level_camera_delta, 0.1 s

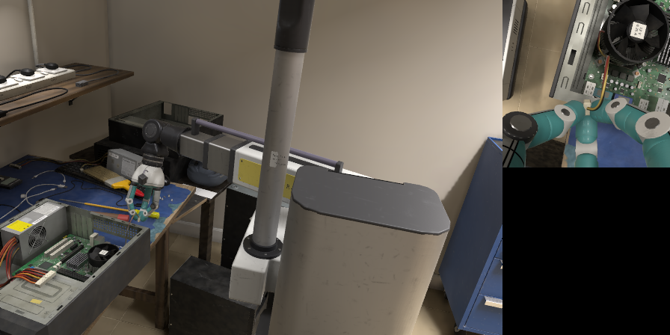R -255 640 1004, -13 92 -37, -87 8 50, 0, tips 0 -9 147, 10 6 147, -3 2 147. Camera 784, 4 41 91, 99 -10 0

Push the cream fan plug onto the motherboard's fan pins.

R489499483499466503499t500504498i495496497m504497498
